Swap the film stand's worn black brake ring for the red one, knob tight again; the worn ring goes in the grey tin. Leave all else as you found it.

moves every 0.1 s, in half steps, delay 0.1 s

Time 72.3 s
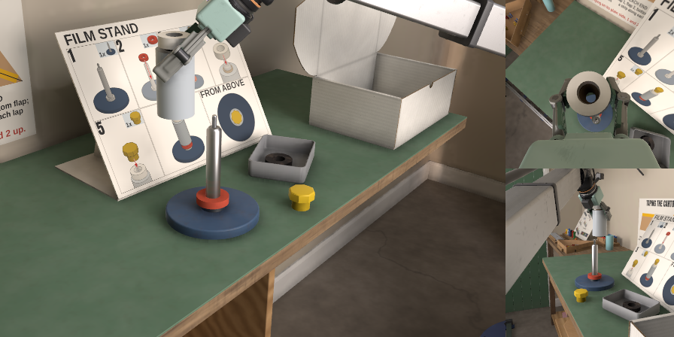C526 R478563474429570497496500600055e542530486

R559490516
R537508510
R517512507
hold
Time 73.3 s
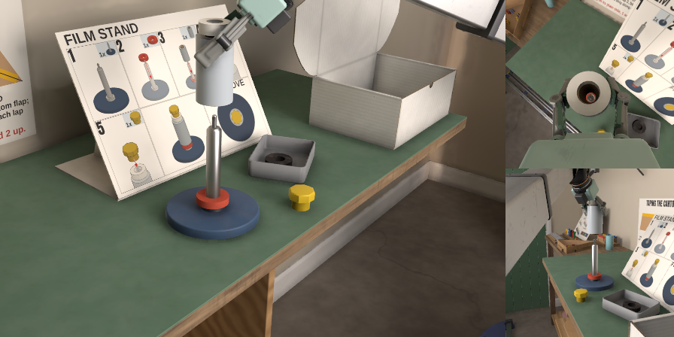C526 R488562476429570497496500600055e550530488

R503532499
R503546499
R501550498
R500548500
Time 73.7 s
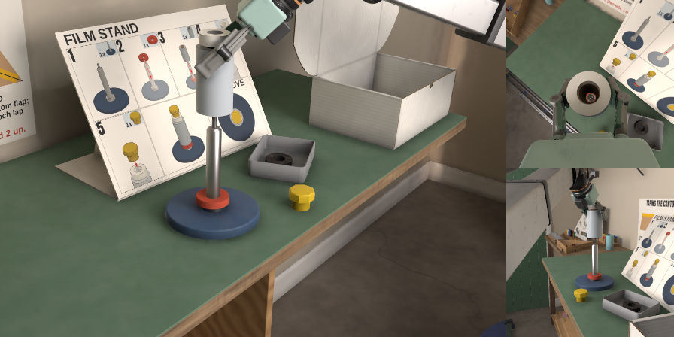C526 R488568476429570497496500600055e551536488

R500548500
R500558500
R502574501
R500592500
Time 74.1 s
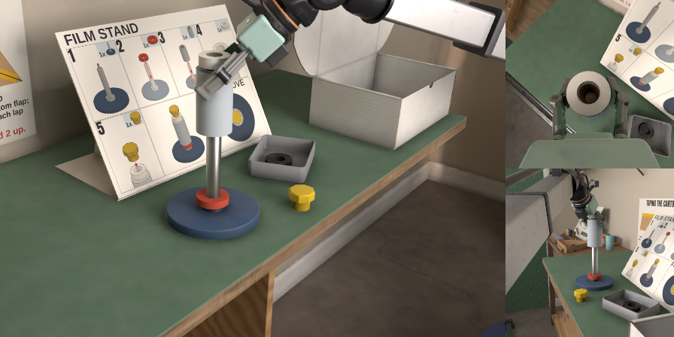C526 R488576476429570497496500600055e551541488

R500600500
R502596501
R502584501
R500564500
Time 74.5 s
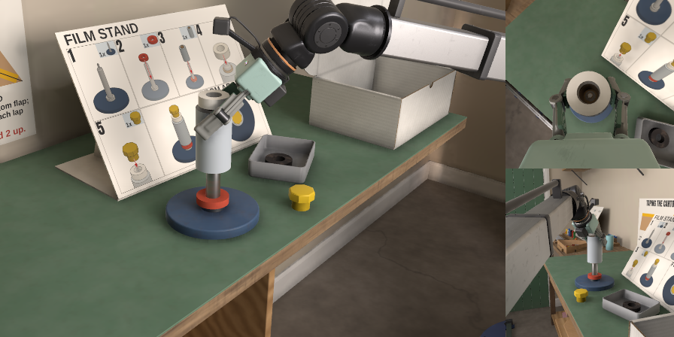C526 R488592476429570497496500600055e551555488

R500546500
R500536500
R500528500
R500520500
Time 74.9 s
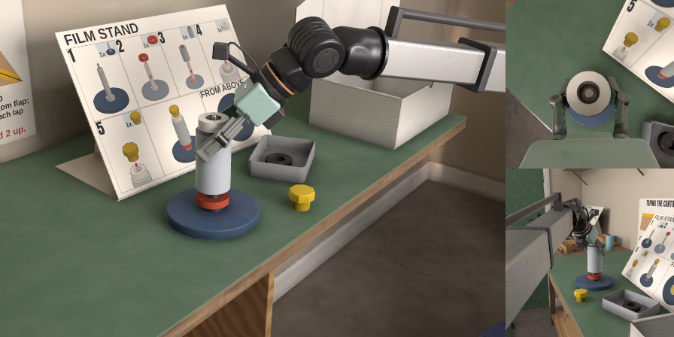C526 R488601476429570497496500600055e551564488

hold
hold
hold
R500500500500500500535
hold
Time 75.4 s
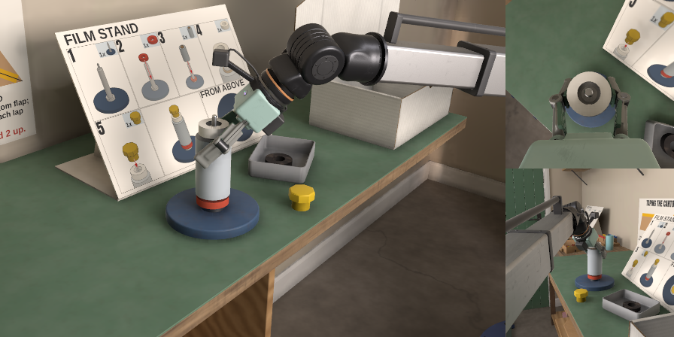C526 R488602476429570497496500600055e551566488

hold
hold
hold
hold
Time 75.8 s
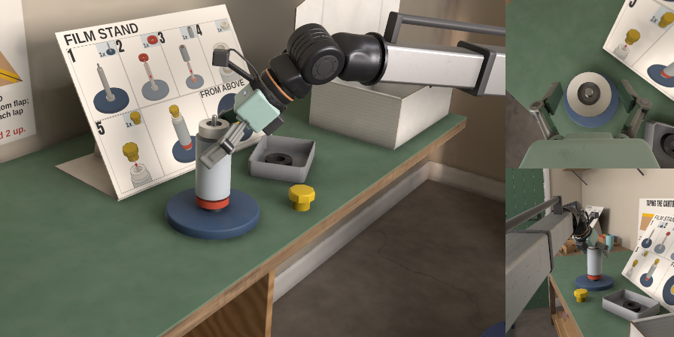C526 R488602476429570497496500600090e551566488

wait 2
R516492501499500497500
R532482502500500493500
R556476507501498481500
R571478509503498471500
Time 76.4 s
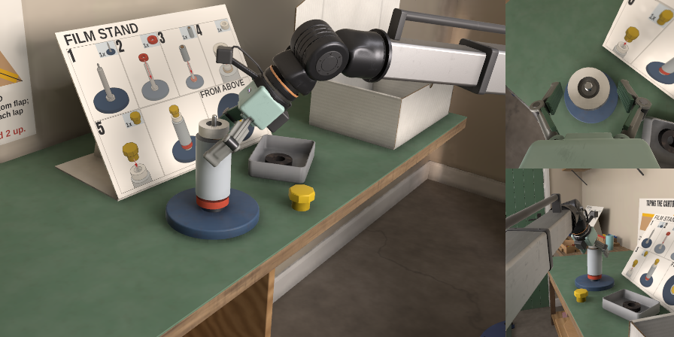C526 R491600477430572497496500600090e553564489

R578486514503496461500
R578496517503496456480
R576506520503496453500
R572512522504496452500
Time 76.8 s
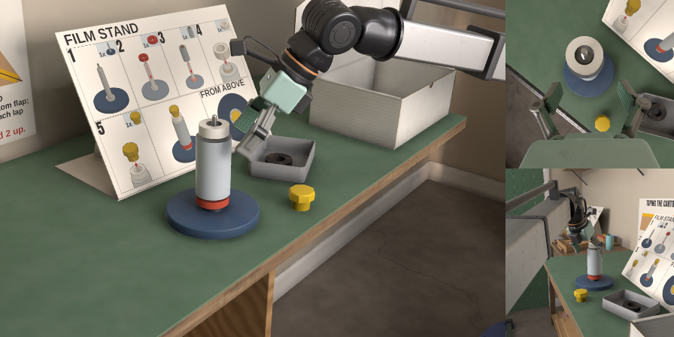C526 R504598479447585497494500600090e556556490

R569518523504496452500
R568524522504496452500
R568530524505496453500
R568536524505496453500
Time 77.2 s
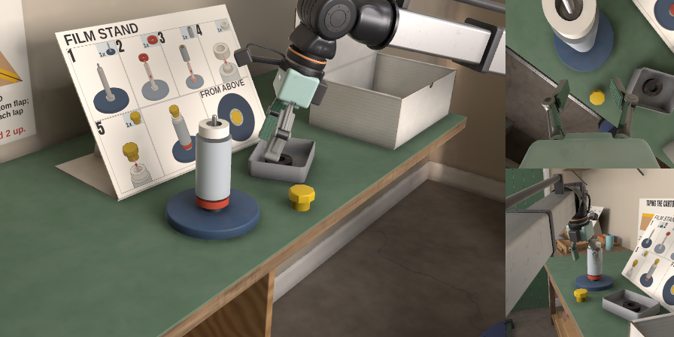C526 R517602483474597497491500600070e554553494

R567546526505496453500
R564554527505498457500
R550556522503498471500
R533548515
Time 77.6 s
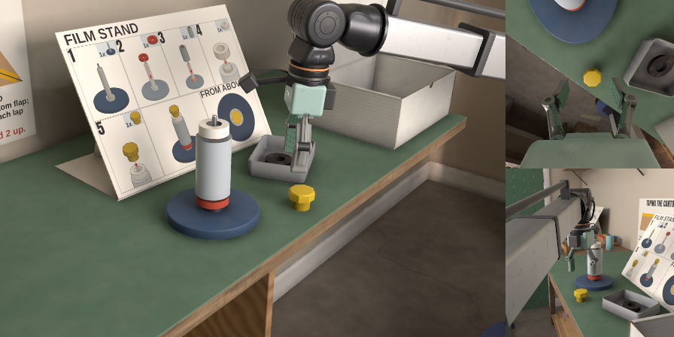C526 R526609486495600499490500599070e551556496

R517532507
hold
hold
hold
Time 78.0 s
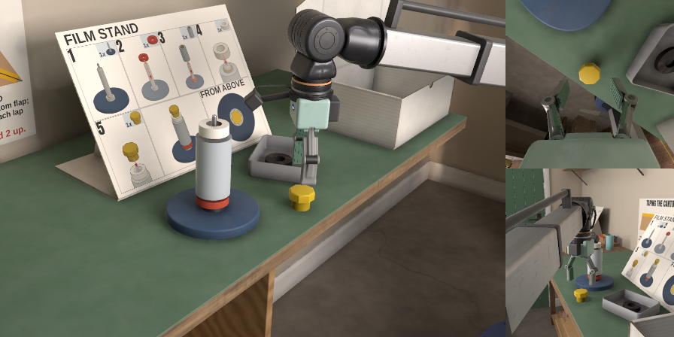C526 R529614488500600500489500599070e552561497

R500500500
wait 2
R500516500
R500532500
R500548500
R500556500
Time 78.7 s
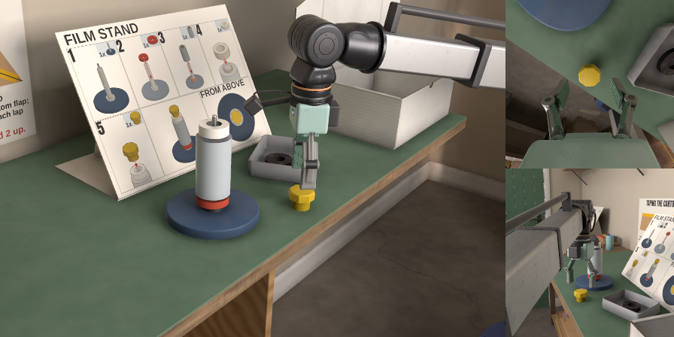C526 R529617488500600500489500599070e552563497

R500554500
R500546500
R500528500
hold
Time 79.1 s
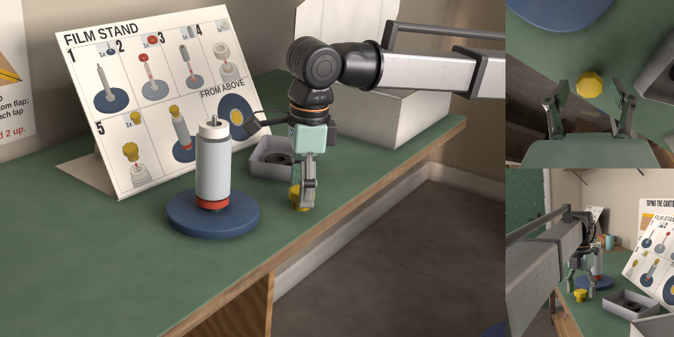C526 R529626488500600500489500599070e552572497

hold
hold
R500500500500500500465
hold
hold
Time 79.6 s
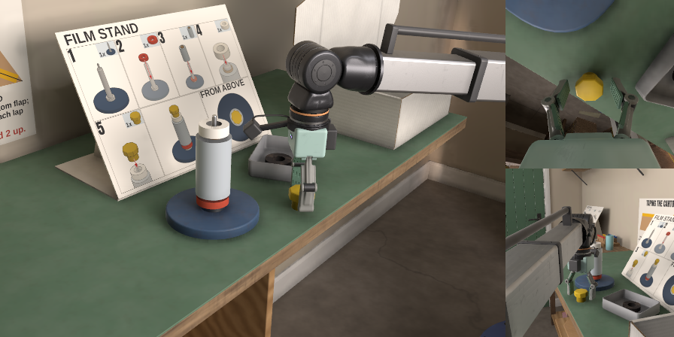C526 R529626488500600500489500599070e552572497

hold
hold
hold
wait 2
R500482500
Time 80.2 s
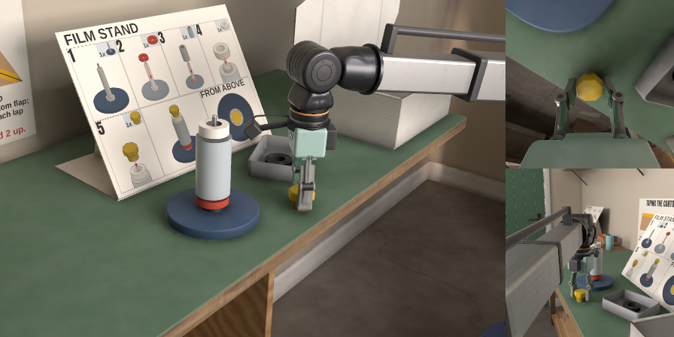C526 R529626488500600500489500599043e552572497

R498460499
R492428497
R482404495
R466386489
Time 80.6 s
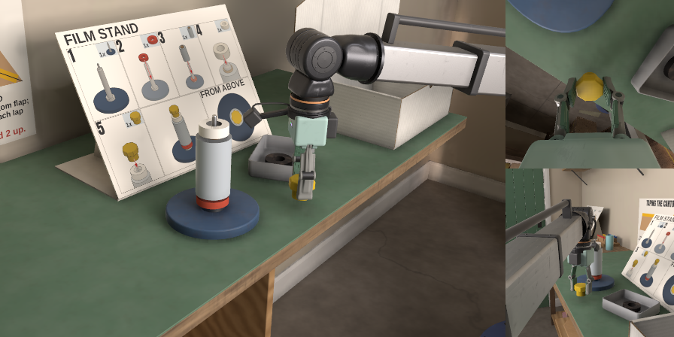C526 R529619487499600500489500599043e552568497

R451382486501502498500
R436384481
R426390477
R419396474500502500500
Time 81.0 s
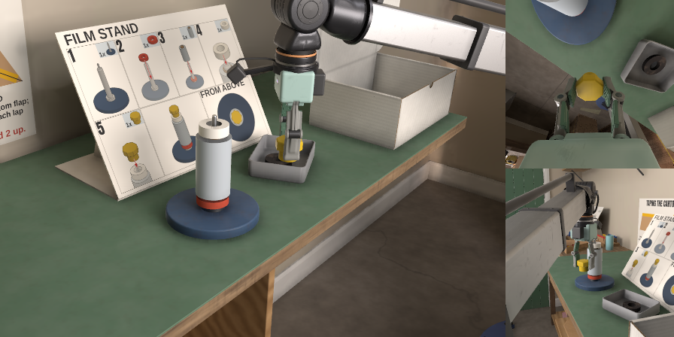C526 R519598485500600500490500600043e541547494

R413402472
R404410471500504500500
R402420470
R406438470
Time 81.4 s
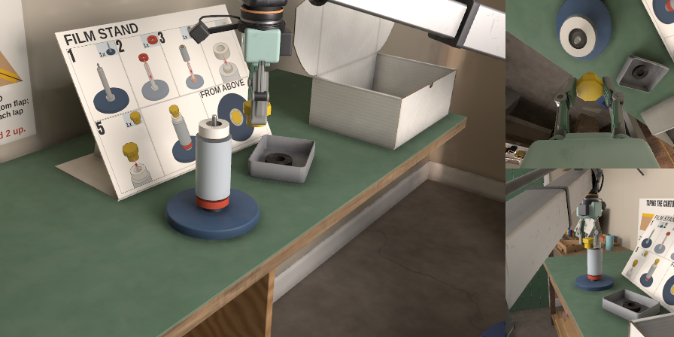C526 R504583480500600500492500600043e526533489

R418462475
R440488481
R463508490
R482514495
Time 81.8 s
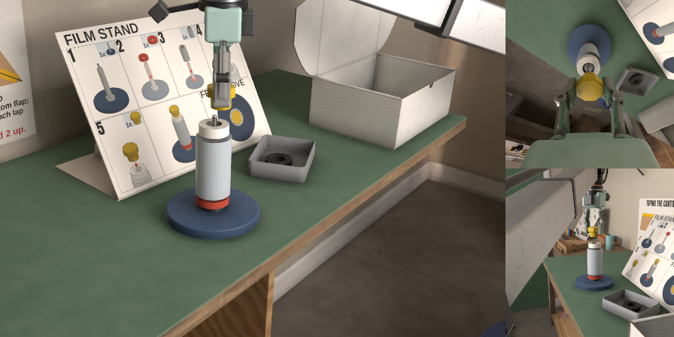C526 R493578477501600500492500600043e516528486

hold
hold
hold
hold
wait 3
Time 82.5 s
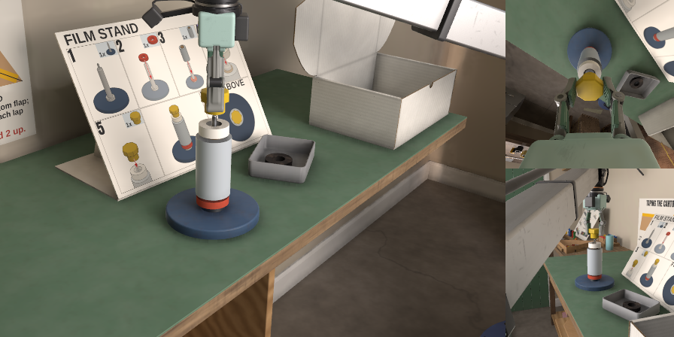C526 R492580477500600500492500600043e514530485

hold
R500502500
R500504500
R500508500
R500512500
R500512500
R500512500
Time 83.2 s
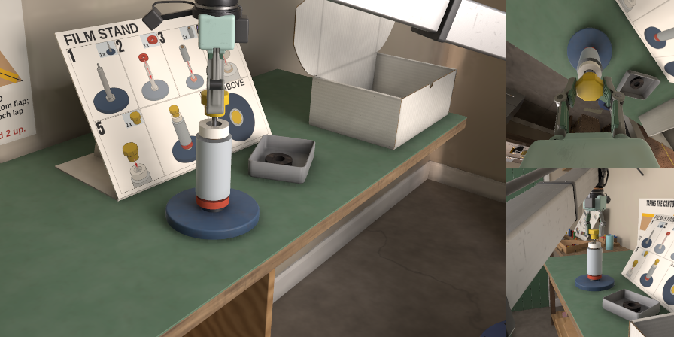C526 R492581477500600500492500600043e514531485

R500512500
R500512500
R500510500
hold
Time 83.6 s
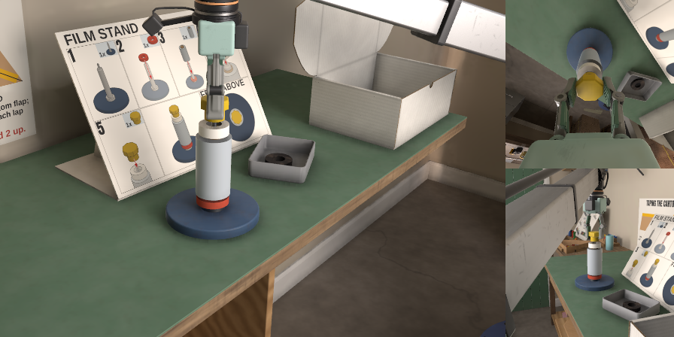C526 R492583477500600500492500600043e514533485

hold
R500502500500516500500
R500504500500536500500
R500504500500564500500
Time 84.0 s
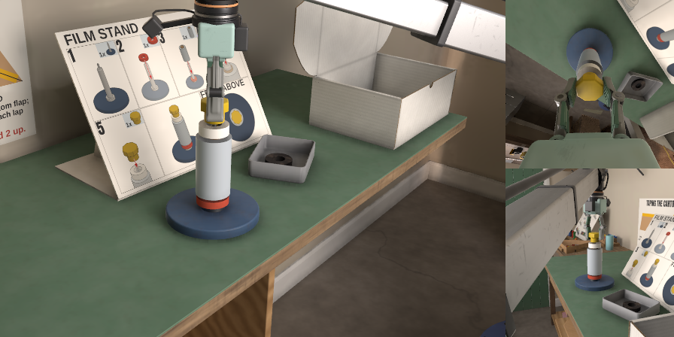C526 R492584477500600500494500600043e514533485

R500504500500588500500
R500504500500612500500
R500504500500630500500
R500504500500642500500
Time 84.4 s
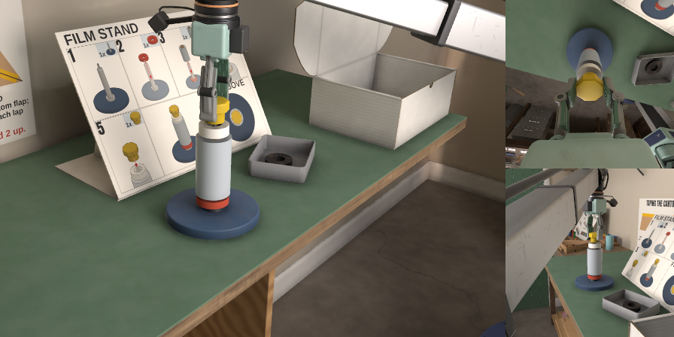C526 R492584477500600500536500593043e514533485

R500504500500648500500
R500504500500648500500
R500504500500650500500
R500504500500650500500
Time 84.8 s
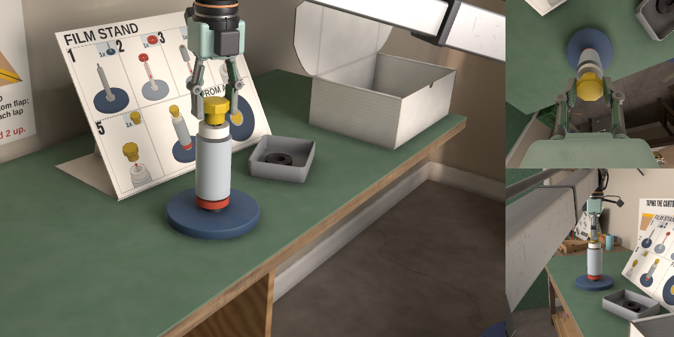C526 R492584477500600500592500539043e514533485

R500504500500650500500
R500504500500648500500
R500504500500648500500
R500504500500650500500
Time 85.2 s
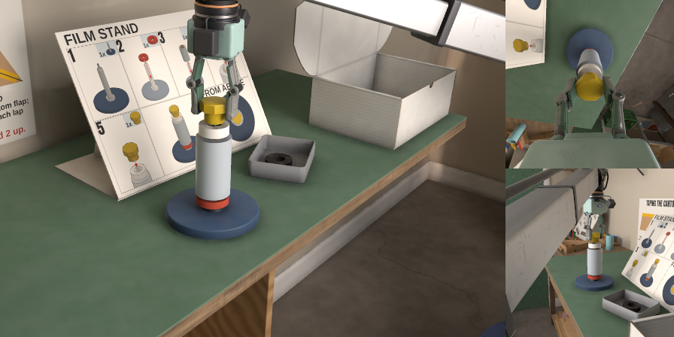C526 R492584477500600500585500448043e514534485

R500504500500650500500
R500504500500650500500
R500504500500648500500
R500504500500648500500
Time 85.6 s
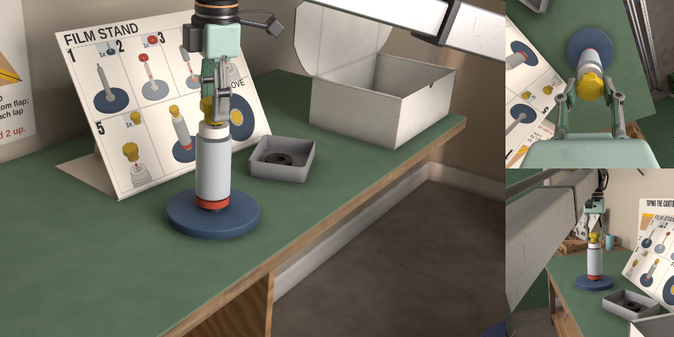C526 R492584477500600500529500404043e514534485

R500504500500650500500
R500502500500650500500
R500502500500650500500
R500502500500650500500
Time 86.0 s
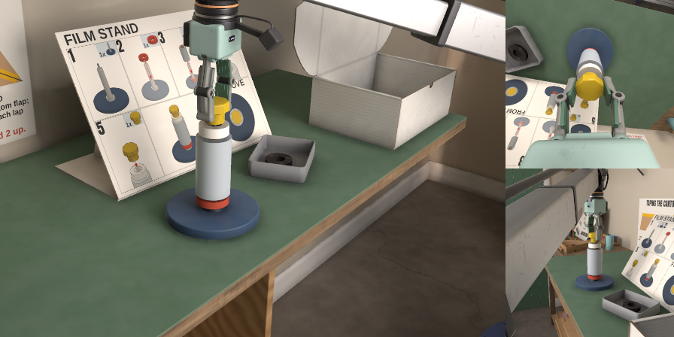C526 R492584477500600500448500415043e514534485

R500502500500648500500
R500502500500648500500
R500502500500648500500
R500502500500648500500
